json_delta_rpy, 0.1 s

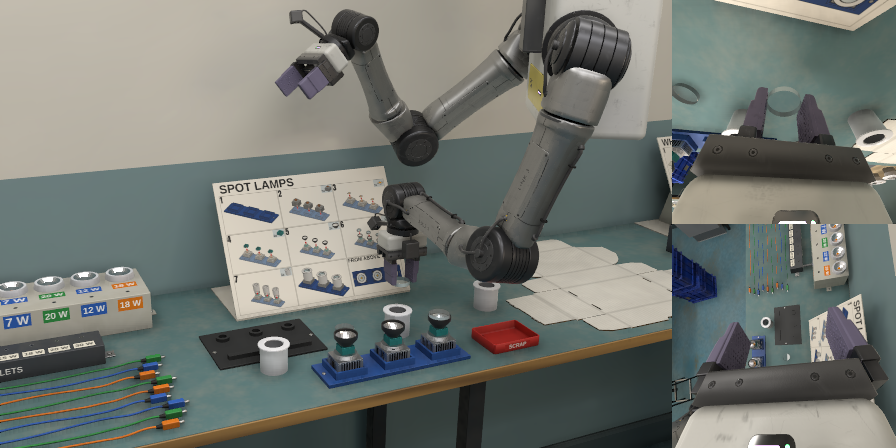R 555 7 493, 63 50 -60, 56 -82 -10, 94. L 335 -60 77, 1 0 -100, -87 -49 0, 38. Base. Camera 323 1626 746, 9 -95 -31, -100 -10 1

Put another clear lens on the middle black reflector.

{"left": {"position": {"x": 0.2, "y": 18.9, "z": 11.6}, "grip": 0.37}}
